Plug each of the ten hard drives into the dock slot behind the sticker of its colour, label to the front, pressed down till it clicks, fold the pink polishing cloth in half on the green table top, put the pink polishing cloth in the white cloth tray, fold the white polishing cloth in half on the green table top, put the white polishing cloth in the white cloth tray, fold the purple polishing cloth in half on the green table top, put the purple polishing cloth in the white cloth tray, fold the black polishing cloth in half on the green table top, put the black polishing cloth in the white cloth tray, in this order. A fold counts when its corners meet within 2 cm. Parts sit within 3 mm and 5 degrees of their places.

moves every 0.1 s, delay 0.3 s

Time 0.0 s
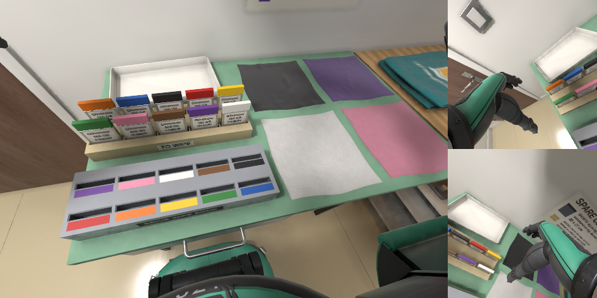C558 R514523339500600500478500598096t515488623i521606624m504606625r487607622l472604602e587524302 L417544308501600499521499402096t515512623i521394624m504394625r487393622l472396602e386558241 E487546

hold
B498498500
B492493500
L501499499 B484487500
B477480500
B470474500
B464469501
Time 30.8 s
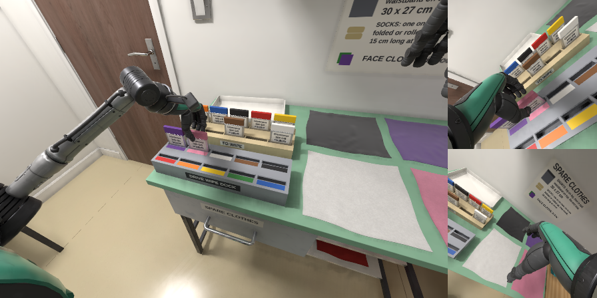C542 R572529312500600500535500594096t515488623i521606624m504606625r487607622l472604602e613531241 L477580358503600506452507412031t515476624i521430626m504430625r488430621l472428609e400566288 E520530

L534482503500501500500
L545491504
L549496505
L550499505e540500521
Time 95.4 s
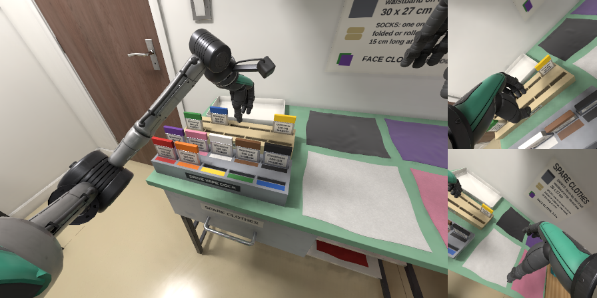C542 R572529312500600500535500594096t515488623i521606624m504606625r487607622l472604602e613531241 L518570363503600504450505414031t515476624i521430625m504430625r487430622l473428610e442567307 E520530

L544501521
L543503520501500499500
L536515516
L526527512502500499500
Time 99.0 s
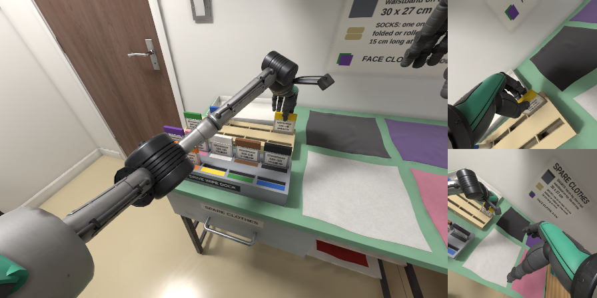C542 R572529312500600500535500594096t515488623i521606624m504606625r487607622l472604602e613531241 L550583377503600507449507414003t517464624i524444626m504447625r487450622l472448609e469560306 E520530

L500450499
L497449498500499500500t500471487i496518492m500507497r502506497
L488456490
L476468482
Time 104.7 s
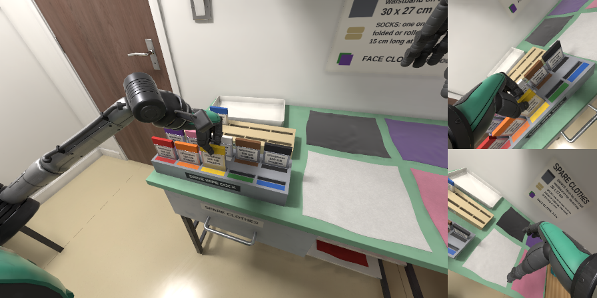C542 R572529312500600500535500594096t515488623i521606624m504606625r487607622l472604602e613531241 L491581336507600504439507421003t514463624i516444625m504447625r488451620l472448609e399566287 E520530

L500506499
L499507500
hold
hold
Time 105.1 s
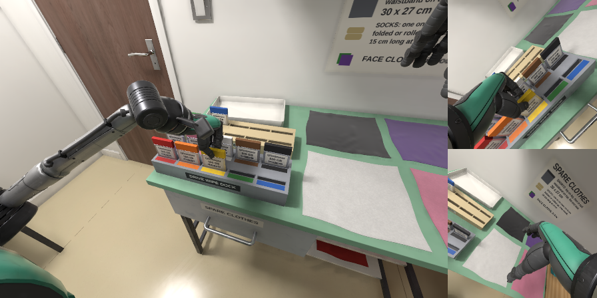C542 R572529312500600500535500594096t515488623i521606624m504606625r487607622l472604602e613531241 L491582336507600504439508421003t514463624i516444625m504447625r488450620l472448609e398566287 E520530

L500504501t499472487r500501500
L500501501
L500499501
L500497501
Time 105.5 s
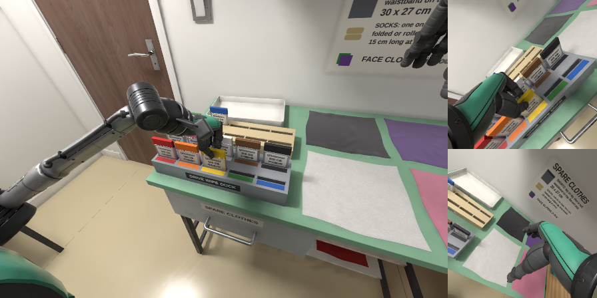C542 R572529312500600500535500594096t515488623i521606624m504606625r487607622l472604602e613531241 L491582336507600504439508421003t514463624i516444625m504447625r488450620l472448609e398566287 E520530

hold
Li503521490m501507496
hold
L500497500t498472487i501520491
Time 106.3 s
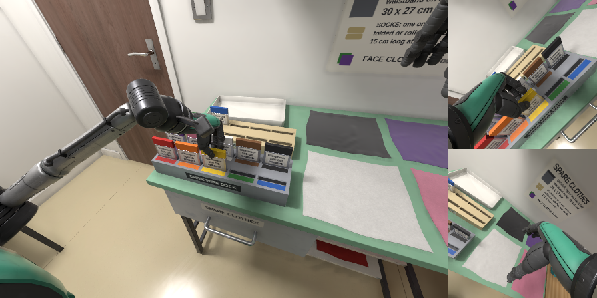C542 R572529312500600500535500594096t515488623i521606624m504606625r487607622l472604602e613531241 L491582336506600504440507420004t517464624i524443626m504448624r488451620l472448609e398566286 E520530

Lt502501500i503501499m500500499l500499500
Lt501502500i503500499m500500499r500499500l500498500
Lt501502500i502499500m501499500r500497500l500497500
Lt500502500i501499500m501498500r500496500l500497500
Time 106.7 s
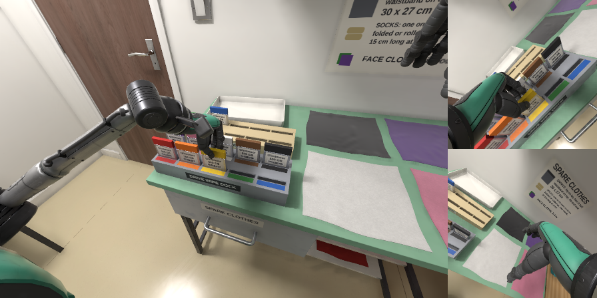C542 R572529312500600500535500594096t515488623i521606624m504606625r487607622l472604602e613531241 L491582336507600504439507421006t517465624i525442626m504447624r487451620l472448609e398566286 E520530

Lt500505499i500495499m500493500r500492500l500494500
Lt499509500i498489499m500488501r500484501l500485500
Lt498508500i496488499m499487501
Li497494500r500490501l500491500
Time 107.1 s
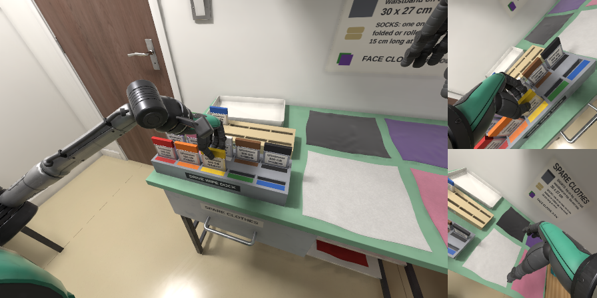C542 R572529312500600500535500594096t515488623i521606624m504606625r487607622l472604602e613531241 L491582336507600504439507421015t518470624i527438625m505442624r487444620l472442609e398566287 E520530

Li497499500r500495500l500495500
Lr500497500
Lt499500500i498501500m500499500l500498500
hold
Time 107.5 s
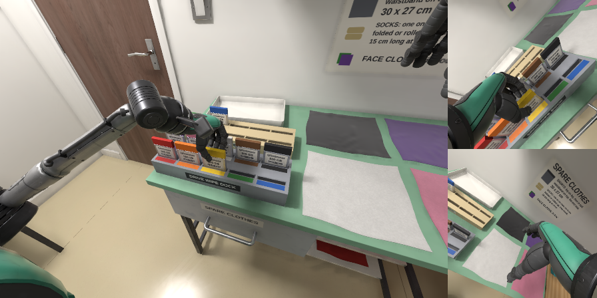C542 R572529312500600500535500594096t515488623i521606624m504606625r487607622l472604602e613531241 L491582336507600504439507421031t516476624i523429625m504431625r487431621l472430609e398566287 E520530

hold
L500495500
L500488500
L499479501500499500500
L498473505
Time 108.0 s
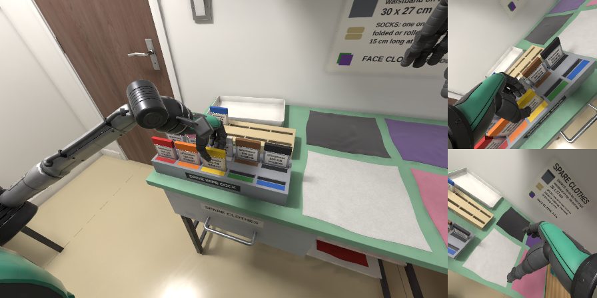C542 R572529312500600500535500594096t515488623i521606624m504606625r487607622l472604602e613531241 L491582336507600504439507421031t515476624i521430625m504430625r487430621l472428609e398566287 E520530

L493476519501498501500
L487483535501498501500
L483491545500498500500
L481497548500498500500
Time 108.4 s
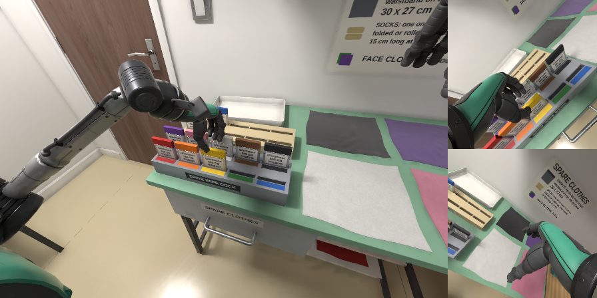C542 R572529312500600500535500594096t515488623i521606624m504606625r487607622l472604602e613531241 L489572341506600505441507420031t515476624i521430625m504430625r487430621l472428609e401564291 E520530

L481499549501497500500
L482499548501497501500
L482499548502497501500
L481500549
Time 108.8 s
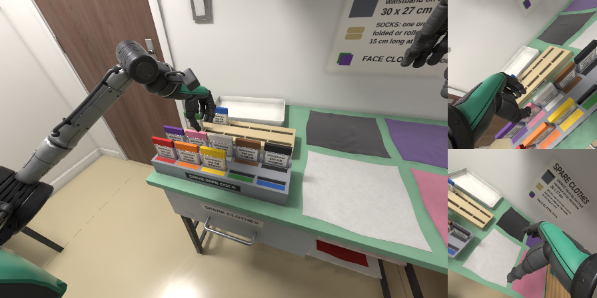C542 R572529312500600500535500594096t515488623i521606624m504606625r487607622l472604602e613531241 L483570359506600504443507418031t515476624i521430625m504430625r487430621l472428609e405563294 E520530

L481500549501497500500
L481502548501497501500
L484512542502497501500
L488524533
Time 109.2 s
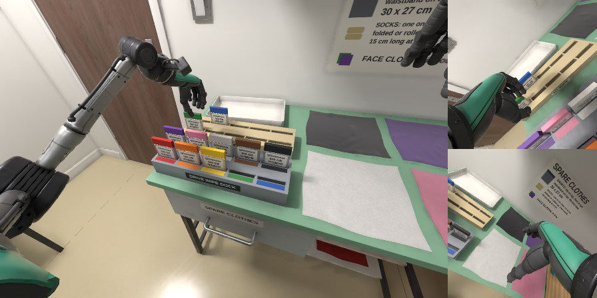C542 R572529312500600500535500594096t515488623i521606624m504606625r487607622l472604602e613531241 L475570381505600505446507416031t515476624i521430625m504430625r487430621l472428609e411562299 E520530

L493532519501498501500
L497532507501498501500
L499525501
L500517499501499500500
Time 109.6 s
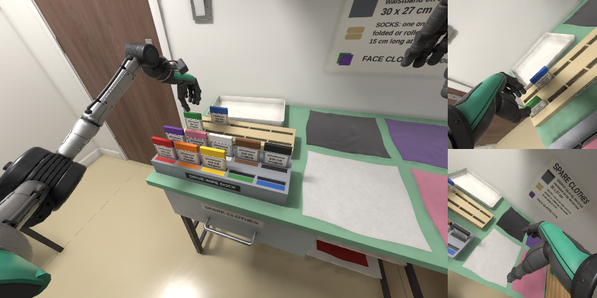C542 R572529312500600500535500594096t515488623i521606624m504606625r487607622l472604602e613531241 L470580393503600505448506415031t515476624i521430625m504430625r487430621l472428609e417562302 E520530

L500508499
hold
hold
Lt500497500i500502500m500503500r500502500l500503500
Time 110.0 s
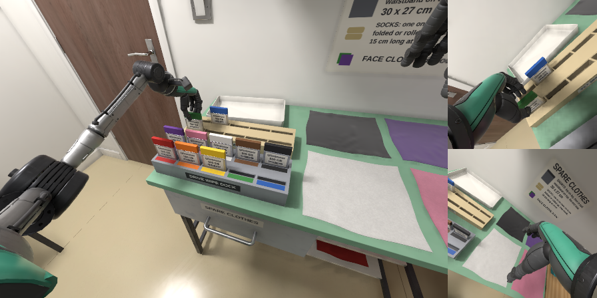C542 R572529312500600500535500594096t515488623i521606624m504606625r487607622l472604602e613531241 L470587393503600507449507414031t515476624i521430625m504430625r487430621l472428609e416565300 E520530

Lt500495500i500504500m500505500r500504500l500505500
Li500504500m500505500r500504500l500505500
Lt500496500i500504500m500505500r500504500l500505500
Lt500496500i500504500m500505500r500504500l500505500
Lt500496500i500504500m500505500r500504500l500505500
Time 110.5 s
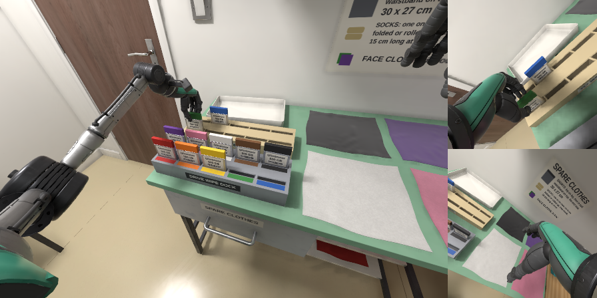C542 R572529312500600500535500594096t515488623i521606624m504606625r487607622l472604602e613531241 L470587393503600507449507414025t515473624i521433625m504434625r487432621l472432609e416566300 E520530

Lt500496500i500504500m500505500r500505500l500505500
Lt500496500i500504500m500505500r500505500l500505500
Lt500496500i500505500m500505500r500505500l500505500
Lt500496500i500505500m500505500r500505500l500505500
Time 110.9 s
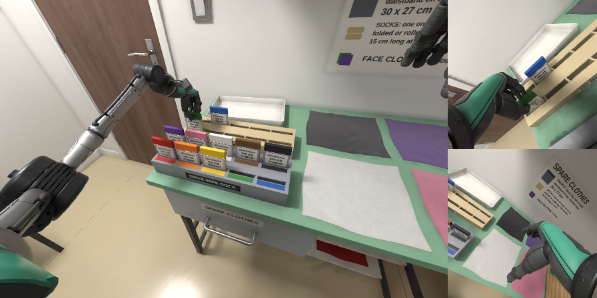C542 R572529312500600500535500594096t515488623i521606624m504606625r487607622l472604602e613531241 L470587393503600507449507414014t515468624i521438625m504440625r487438621l472438609e416566300 E520530

Lt500501500i500505500m500506500r500505500l500505500
Lt500494498i500503499m500502499r500505500
Lt502481493i500507497m500503497r500504500
Lt503469487i499512494m500505496
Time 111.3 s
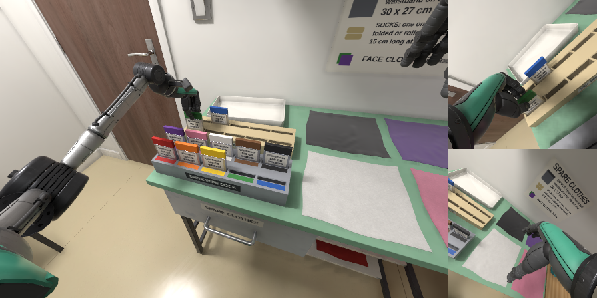C542 R572529312500600500535500594096t515488623i521606624m504606625r487607622l472604602e613531241 L470586393503600507449507414007t515466625i521442626m504445626r487444621l472444609e416565300 E520530

Lt503470486i499514494m501507496r501504498
Li499516493m501509496r501505498
Li499517493l500501500
hold
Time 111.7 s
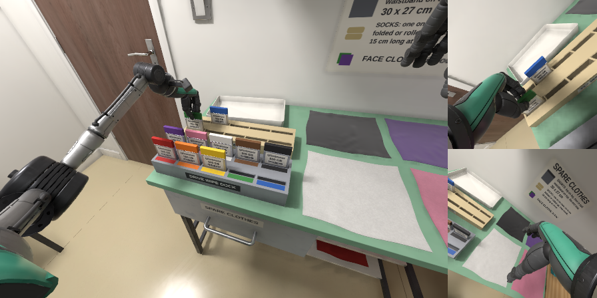C542 R572529312500600500535500594096t515488623i521606624m504606625r487607622l472604602e613531241 L470587393503600507449507414004t516462624i521442625m503445625r487447622l472447609e416565300 E520530

hold
L500494500
L500488500
L500479500
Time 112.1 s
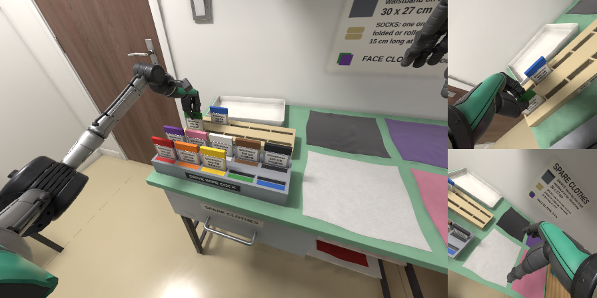C542 R572529312500600500535500594096t515488623i521606624m504606625r487607622l472604602e613531241 L470587393503600507449507414003t516462624i521442625m504445625r487448622l472448609e416566300 E520530

L500470499
L500460499e502482508
L500453499t501473487r501505498
L500449499
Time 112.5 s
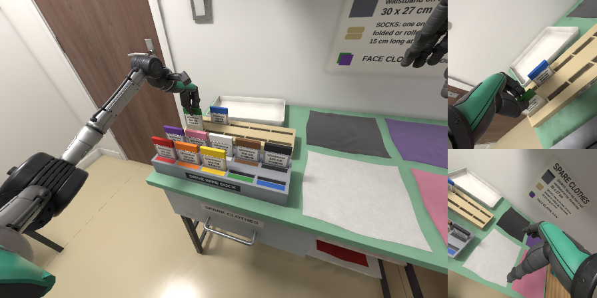C542 R572529312500600500535500594096t515488623i521606624m504606625r487607622l472604602e613531241 L470579393503600507449507414003t516462624i521442625m504445625r487448622l472448609e417563302 E520530

L503449496
L509458485
L518470472
L524485461
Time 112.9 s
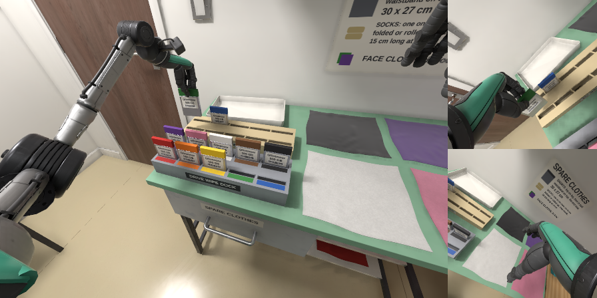C542 R572529312500600500535500594096t515488623i521606624m504606625r487607622l472604602e613531241 L471559392503600507449507414003t517462624i521442625m504446625r488449621l472448609e419554306 E520530

L527494456
L529500455
L529501455
L529501455
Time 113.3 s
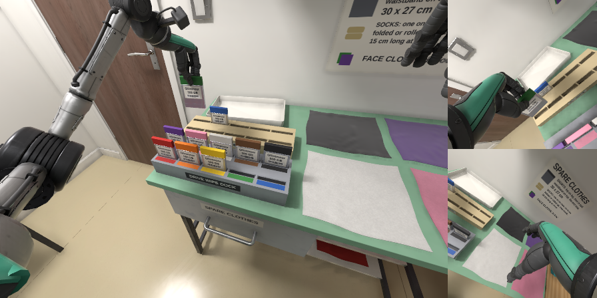C542 R572529312500600500535500594096t515488623i521606624m504606625r487607622l472604602e613531241 L479551378503600507449508414003t517462624i521442625m504446625r488449621l472448609e418554305 E520530

L529500454
L530500454t500473488e505502501
L530501454
L529500454
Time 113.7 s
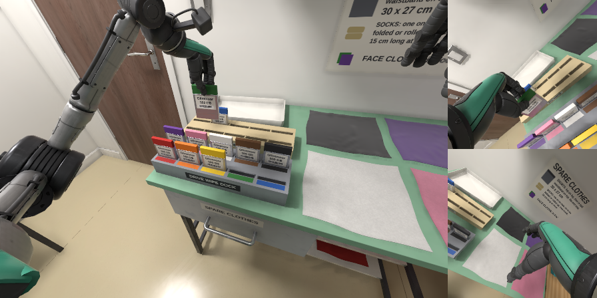C542 R572529312500600500535500594096t515488623i521606624m504606625r487607622l472604602e613531241 L491551360503600507449508414003t517462624i521442625m504446625r488449621l472448609e418557304 E520530

L529501455
L529503456e511494507
L527509459e504488506
L516524473e493495499
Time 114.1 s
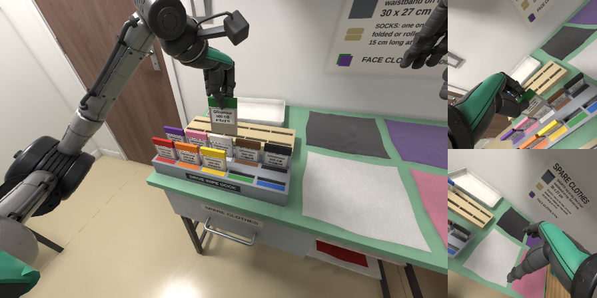C542 R572529312500600500535500594096t515488623i521606624m504606625r487607622l472604602e613531241 L504552339503600507449508414003t516462624i521442625m504446625r488449621l472448609e423558306 E520530

L507538488e486509493
L501541498e485515490
L500535500
L500523500
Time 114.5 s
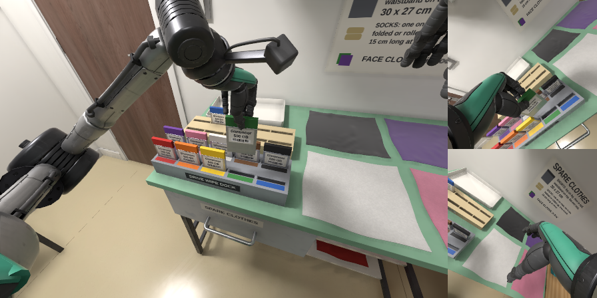C542 R572529312500600500535500594096t515488623i521606624m504606625r487607622l472604602e612531241 L510561329503600507449508414003t516462624i521442625m504446625r488449621l472448609e421557306 E520530

L500515499t499473487i499518492
L500507499
hold
hold
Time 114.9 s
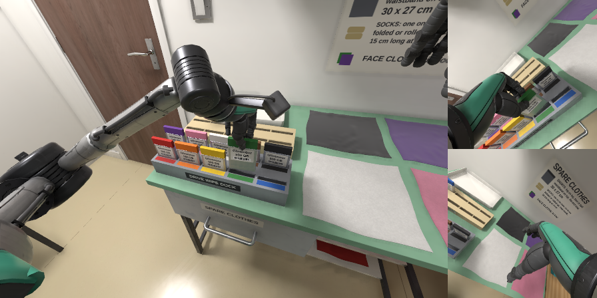C542 R572529312500600500535500594096t515488623i521606624m504606625r487607622l472604602e613531241 L510572329503600507449507414003t516462624i521442625m504446625r488450621l472448609e418561303 E520530

hold
L499500500501501500500
L499500500501502499500
L499501499500503499500
L499502498500505499500
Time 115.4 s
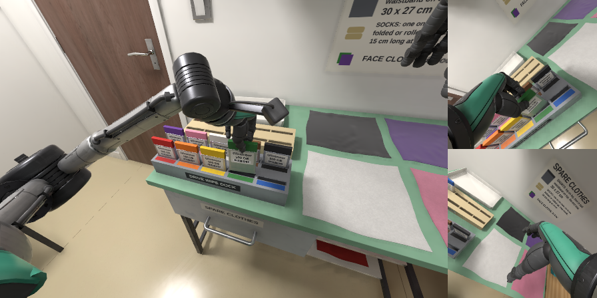C542 R572529312500600500535500594096t515488623i521606624m504606625r487607622l472604602e613531241 L510573329503600507448508415003t516462624i520442625m504446625r488450621l472448609e417561303 E520530

L499502498
L499501499501503500500t498473488
hold
L500500500500501500500
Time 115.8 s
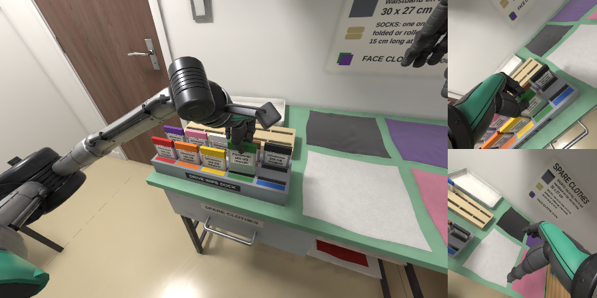C542 R572529312500600500535500594096t515488623i521606624m504606625r487607622l472604602e613531241 L509573329505600507444509417003t516462624i520442625m504446625r488450621l472448609e415562301 E520530

hold
hold
hold
L500500499
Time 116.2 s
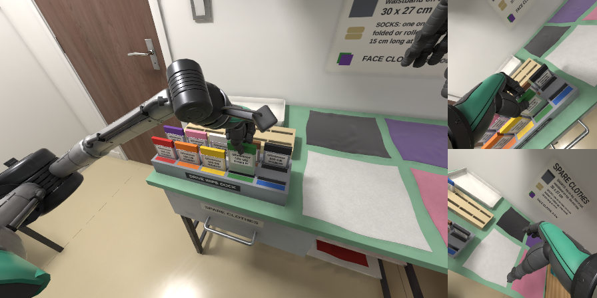C542 R572529312500600500535500594096t515488623i521606624m504606625r487607622l472604602e613531241 L509574329505600507443509418003t516463624i520442625m504446625r488449621l472448609e414562301 E520530

L500500498499500500500
L500501498
L500503499
L500505500
L500506500
L499506500
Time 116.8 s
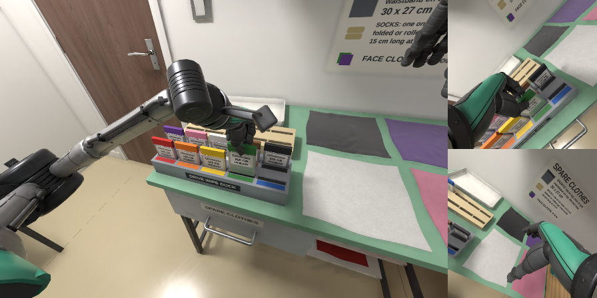C542 R572529312500600500535500594096t515488623i521606624m504606625r487607622l472604602e613531241 L509575328505600507443508418003t516463624i520442625m504446625r488449621l472448609e414562301 E520530

L499504499500501500500
L500501500
hold
hold
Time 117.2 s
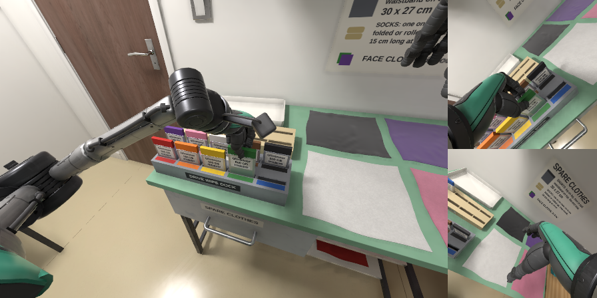C542 R572529312500600500535500594096t515488623i521606624m504606625r487607622l472604602e613531241 L509577328505600506443508419003t516463624i520443625m504446625r488449621l472448609e413563300 E520530

L500501499
L500502499
L500505500
L500507500
L500508500
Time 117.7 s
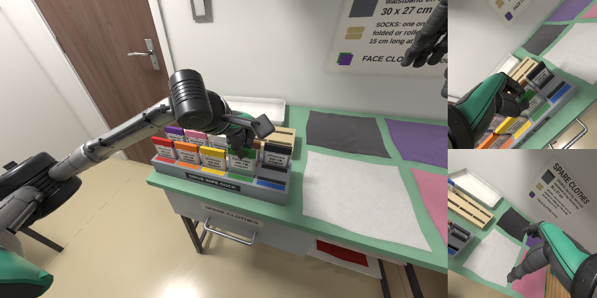C542 R572529312500600500535500594096t515488623i521606624m504606625r487607622l472604602e613531241 L509577328505600506442508419003t516463624i520443625m504446625r488449621l472448609e413563300 E520530

L500508499
L500509500
L499509500
L499506500
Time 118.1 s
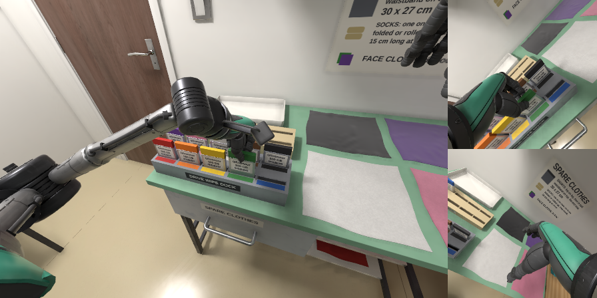C542 R572529312500600500535500594096t515488623i521606624m504606625r487607622l472604602e613531241 L509581328505600506442508419003t516463624i520443625m504446625r488449621l472448609e413564299 E520530

L500506499
hold
hold
L500503499
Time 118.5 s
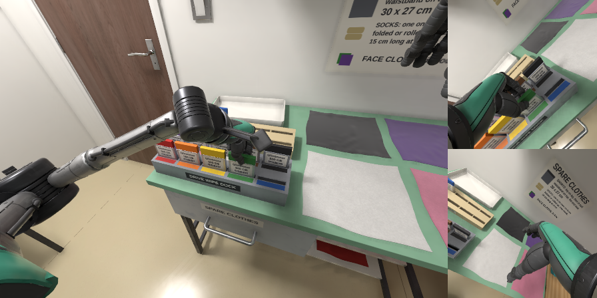C542 R572529312500600500535500594096t515488623i521606624m504606625r487607622l472604602e613531241 L509582329505600507442509419003t515463624i520443625m504446625r488449621l472448609e412565298 E520530

L500501499
L500499499
L500497499
L500497499
L500497499
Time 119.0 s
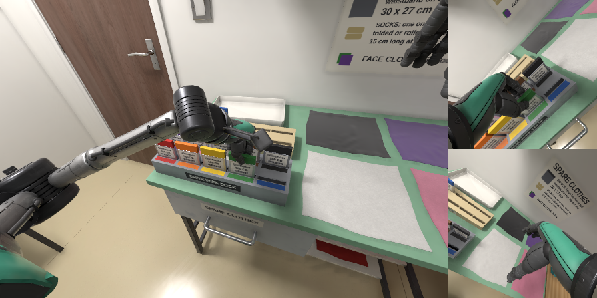C542 R572529312500600500535500594096t515488623i521606624m504606625r487607622l472604602e613531241 L509582328505600507442508419003t515463624i520443625m504446625r488449621l472448609e412565298 E520530

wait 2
L500498499t498473488
L500499499t498480492i500513495m501506497r500503499
Lt499493498i500505499m500502499r500501500
Lt500501500i500499500m500499500r500499500l500499500
Lt500501500i500499500m500499500r500499500l500498500
L500500499t500501500i500499500m500498500r500498500l500497500
Lt500502500i500498500m500498500r500497500l500497500
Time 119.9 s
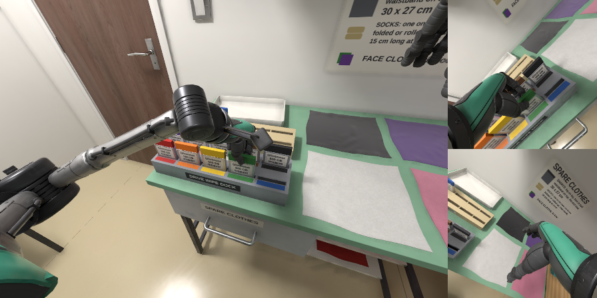C542 R572529312500600500535500594096t515488623i521606624m504606625r487607622l472604602e613531241 L509582328505600507442508419005t516464624i520442626m504445626r487449622l472448609e412565298 E520530

Lt500505499i500495499m500493499r500493500l500494500
Lt500510500i500488499m500488500r500484500l500485500
Lt499510500i500490500m500489500r500488500l500488500
Li500496500r500491500l500491500
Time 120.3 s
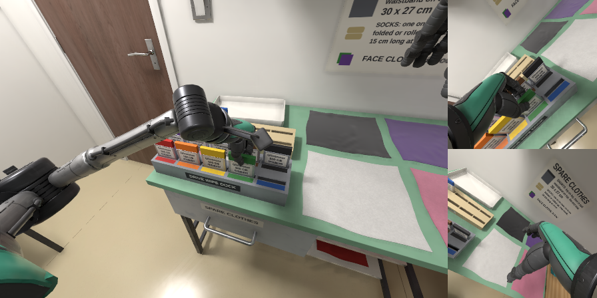C542 R572529312500600500535500594096t515488623i521606624m504606625r487607622l472604602e613531241 L509582328505600507442508419010t516466624i520439626m504442626r487446622l472444609e412565298 E520530

Lr500496500l500495500
Lt500501500
hold
hold
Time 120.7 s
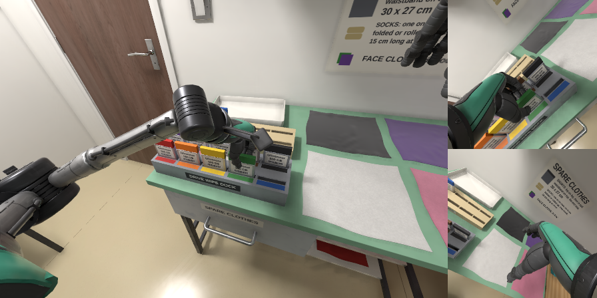C542 R572529312500600500535500594096t515488623i521606624m504606625r487607622l472604602e613531241 L509582328505600506442508419031t515476624i520430625m504431625r487431622l472430609e412565298 E520530

hold
L500494500
L500488500
L500478502500499500500
L499472506
L495475521500499500500e504487507
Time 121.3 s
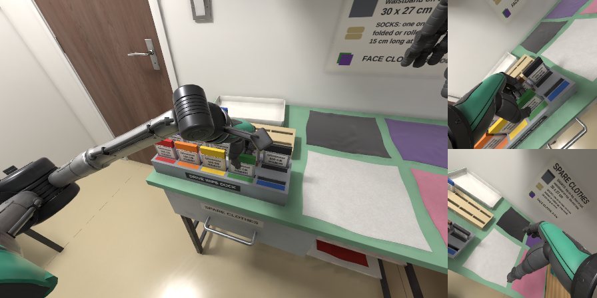C542 R572529312500600500535500594096t515488623i521606624m504606625r487607622l472604602e613531241 L509580328505600507442508419031t515477624i520430625m504430625r487430622l472428609e413564299 E520530

L491484537500499500500
L488493548500498500500
L488497551
L488499551
